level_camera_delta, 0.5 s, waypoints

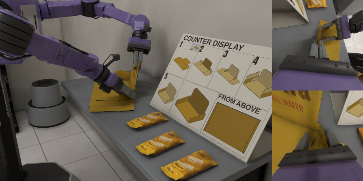R -34 355 903, 68 66 30, 55 -20 -81, 59. L 5 263 986, -8 76 -64, -98 -18 -9, 7. Base. Camera 386, 0 35 94, 100 0 0

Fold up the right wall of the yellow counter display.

R487503517508538503490 L500500500500500500493 B500500500
